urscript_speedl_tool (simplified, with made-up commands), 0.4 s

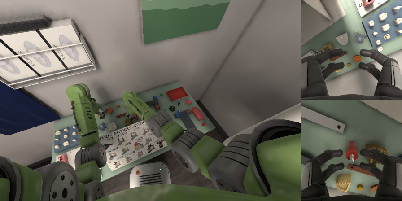R -133 834 419, 0 100 0, -69 0 -72, 37, tips 18 -26 131, 18 26 131, -18 27 130, -18 -27 131. L -348 669 332, 0 100 0, -99 0 14, 35, tips 18 25 131, 18 -26 130, -18 -26 130, -18 26 131. Base. Head -7 56. Camera 1682, 0 83 56, 100 0 0

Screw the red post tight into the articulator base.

right: speedl(in_tool([0.000, 0.000, 0.000, 0.00, 0.00, 0.00]), a=5)
right: rq_move(222)
right: set_thumb([0.000, 0.026, 0.000])
right: set_index([0.000, -0.029, 0.000])
right: set_middle([0.000, -0.031, 0.000])
right: set_ring([0.000, 0.032, 0.000])
left: speedl(in_tool([0.001, 0.000, 0.000, 0.00, 0.00, 0.00]), a=5)
left: rq_move(184)
left: set_thumb([0.000, 0.000, 0.000])
left: set_index([0.000, 0.000, 0.000])
left: set_middle([0.000, 0.000, 0.000])
left: set_ring([0.000, 0.000, 0.000])
set_base([0.000, 0.000, 0.000])
set_head([0.00, 0.00])
